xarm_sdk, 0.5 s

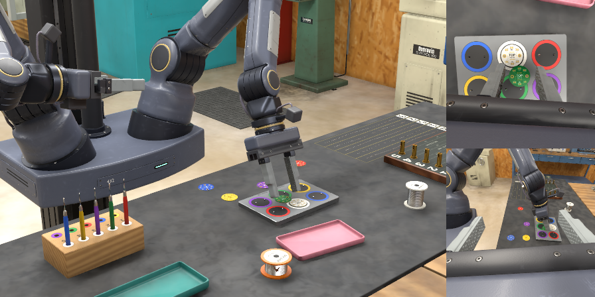R 378 -161 293, -2 98 -19, 99 5 14, 110. L 519 133 38, 43 -6 -90, -13 -99 0, 45. Camera 1464 -813 657, -72 59 -37, 64 77 -1
right.set_servo_cartesian([378.4, -161.0, 293.2, 142.7, -76.3, 129.1])
right.set_gripper_position(850)
left.set_servo_cartesian([518.7, 133.2, 38.3, -180.0, -25.8, -7.6])
left.set_gripper_position(344)

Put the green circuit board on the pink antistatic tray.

right.set_servo_cartesian([378.4, -161.1, 293.1, 142.6, -76.3, 129.2])
left.set_servo_cartesian([516.5, 134.7, 35.7, -179.9, -25.6, -7.7])
